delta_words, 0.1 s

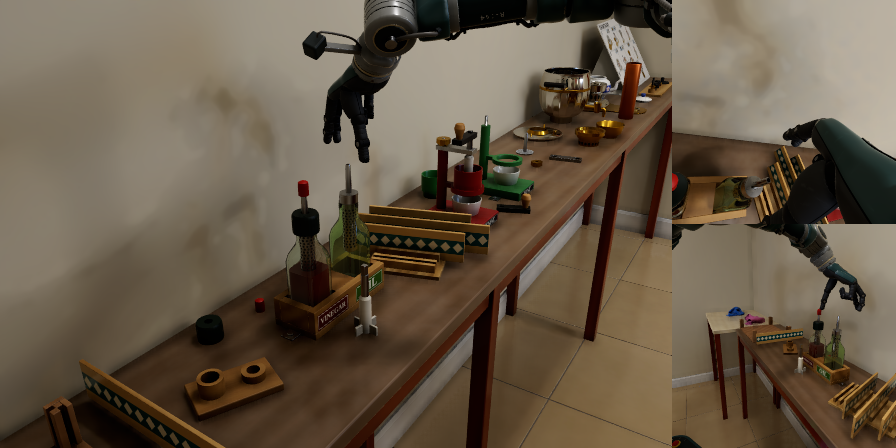R 7 267 900, -2 100 1, -41 -1 91, 96, tips 15 -12 123, 24 106 124, 6 106 125, -10 40 66, -21 39 59. Base. Camera 533, -2 41 91, 100 4 0

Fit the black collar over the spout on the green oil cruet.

R left 3 up 14 near 2 tipaway 0 close 16t500517502i500490501m500490500r500500500l500500500 B500500500
